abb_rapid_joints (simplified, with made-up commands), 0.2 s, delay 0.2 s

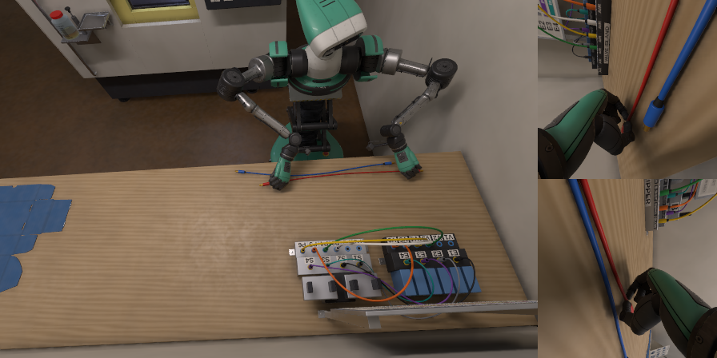R joints 132 42 -128 110 -132 78 -128, 600 -262 3, 10 -68 -73, 99 15 0, 0, tips 18 37 107, 19 54 109, 7 43 74, -10 40 66, -21 39 60. L joints 121 60 -114 114 39 -84 44, 576 341 3, 4 68 -73, -100 5 -1, 0, tips 17 -38 108, 19 -55 109, 6 -43 74, -10 -40 66, -21 -39 60. Torso joints 156. Base. Camera 1077 -245 1003, -45 -3 -89, 4 100 -5
T_ROB_R: MoveAbsJ [132.0,42.4,-127.5,109.9,-131.8,77.8,-127.9], v10, fine, tool0;
T_ROB_R: g_MoveTo 0.0;
T_ROB_R: Set_thumb [17.7,37.0,107.4];
T_ROB_R: Set_index [18.7,53.9,109.0];
T_ROB_R: Set_middle [6.6,43.1,74.4];
T_ROB_R: Set_ring [-9.9,40.2,66.0];
T_ROB_R: Set_little [-21.4,39.0,59.6];
T_ROB_L: MoveAbsJ [120.7,60.0,-113.8,114.3,39.0,-84.3,43.6], v10, fine, tool0;
T_ROB_L: g_MoveTo 0.0;
T_ROB_L: Set_thumb [17.1,-38.0,108.0];
T_ROB_L: Set_index [18.7,-54.9,109.5];
T_ROB_L: Set_middle [6.2,-43.1,74.2];
T_ROB_L: Set_ring [-9.9,-40.3,66.0];
T_ROB_L: Set_little [-21.3,-39.1,59.7];
Set_torso [155.6];
Set_base [0.0,0.0,0.0];

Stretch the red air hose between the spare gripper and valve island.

T_ROB_R: MoveAbsJ [132.1,42.9,-127.4,110.0,-131.3,77.5,-128.1], v10, fine, tool0;
T_ROB_R: Set_thumb [20.9,59.5,90.9];
T_ROB_R: Set_index [23.9,32.7,92.4];
T_ROB_R: Set_middle [6.6,43.2,69.1];
T_ROB_R: Set_ring [-9.9,40.2,61.3];
T_ROB_R: Set_little [-20.4,40.1,54.9];
T_ROB_L: MoveAbsJ [120.8,60.4,-113.7,114.4,39.5,-84.1,43.4], v10, fine, tool0;
T_ROB_L: Set_thumb [21.4,-60.6,90.7];
T_ROB_L: Set_index [23.7,-32.3,92.3];
T_ROB_L: Set_middle [6.2,-43.1,71.1];
T_ROB_L: Set_ring [-9.9,-40.3,63.0];
T_ROB_L: Set_little [-20.3,-39.1,56.3];
Set_base [-0.1,0.0,0.0];
